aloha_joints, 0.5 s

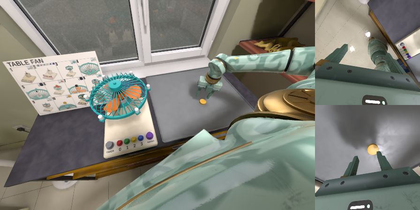R joints 74 95 -93 112 -120 75 48, 329 -498 70, 1 0 -100, -77 -64 -1, 54. L joints 31 126 -8 121 162 -106 70, 305 417 386, 0 -1 -100, 28 -96 0, 110. Torso joints 310. Base. Head -34 55. Camera 137 -40 555, 48 -32 -82, -55 -83 0
[0.546, 2.203, -0.143, 2.113, 2.826, -1.858, 1.229, 1.00, 1.297, 1.652, -1.623, 1.952, -2.094, 1.316, 0.840, 0.49, 0.310, 0.000, 0.000, 0.000, -0.588, 0.956]

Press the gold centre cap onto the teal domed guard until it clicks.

[0.546, 2.203, -0.142, 2.114, 2.825, -1.858, 1.229, 1.00, 1.272, 1.680, -1.645, 1.926, -2.067, 1.253, 0.811, 0.49, 0.310, 0.000, 0.000, 0.000, -0.587, 0.956]
